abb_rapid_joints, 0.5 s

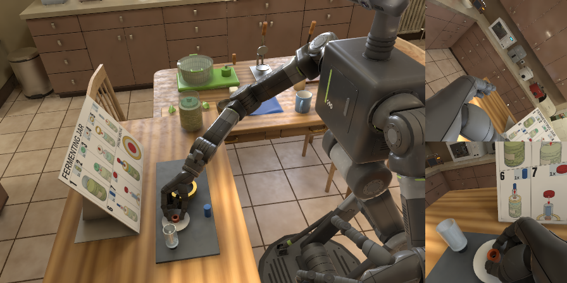R joints 50 18 -68 78 -147 33 -95, 568 71 931, 5 74 -67, 100 -7 0, 10, tips 16 30 125, 15 66 126, 6 43 74, -10 40 66, -21 39 59. L joints -2 32 68 127 86 -85 74, 317 443 1238, 63 -77 -9, -75 -64 19, 96, tips 15 12 123, 21 -106 124, 4 -106 125, -13 -107 122, -28 -104 102. Torso joints 386. Base. Camera 521 725 1718, -10 -78 -62, -99 16 -5
T_ROB_R: MoveAbsJ [50.3,18.5,-68.1,78.3,-147.4,33.0,-95.4], vmax, fine, tool0;
T_ROB_R: g_MoveTo 9.9;
T_ROB_R: Set_thumb [15.5,29.8,124.8];
T_ROB_R: Set_index [15.2,66.0,125.7];
T_ROB_R: Set_middle [6.3,43.5,73.7];
T_ROB_R: Set_ring [-9.8,39.9,66.0];
T_ROB_R: Set_little [-21.4,39.2,59.5];
T_ROB_L: MoveAbsJ [-2.2,32.2,68.0,127.0,86.2,-85.2,73.6], vmax, fine, tool0;
T_ROB_L: g_MoveTo 96.0;
T_ROB_L: Set_thumb [15.0,12.0,123.1];
T_ROB_L: Set_index [21.1,-105.6,124.2];
T_ROB_L: Set_middle [4.0,-106.2,125.3];
T_ROB_L: Set_ring [-12.6,-106.9,121.5];
T_ROB_L: Set_little [-28.2,-104.4,102.2];
Set_torso [386.5];
Set_base [0.0,0.0,0.0];

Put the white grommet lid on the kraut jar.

T_ROB_R: MoveAbsJ [51.6,19.8,-67.2,81.9,-146.9,36.4,-94.2], vmax, fine, tool0;
T_ROB_R: g_MoveTo 0.0;
T_ROB_R: Set_thumb [16.8,48.1,118.9];
T_ROB_R: Set_index [17.6,49.2,120.2];
T_ROB_R: Set_middle [6.4,43.6,69.7];
T_ROB_R: Set_ring [-9.8,40.3,61.8];
T_ROB_R: Set_little [-20.4,39.7,55.6];
Set_base [0.1,-0.1,0.0];
